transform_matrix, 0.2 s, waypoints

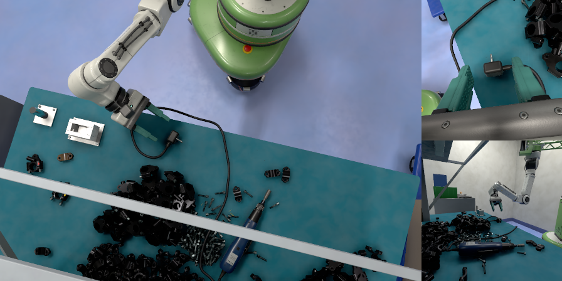R 598 390 847, -36 68 -64, 88 47 0, 56. Camera 549 625 1768, -6 -14 -99, -85 52 -2
matrix: -0.302 0.884 -0.356 0.598 0.570 0.467 0.676 0.390 0.764 0.001 -0.645 0.847; gripper: 0.056

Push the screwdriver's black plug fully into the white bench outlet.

matrix: -0.301 0.887 -0.352 0.594 0.560 0.463 0.688 0.393 0.772 0.010 -0.635 0.822
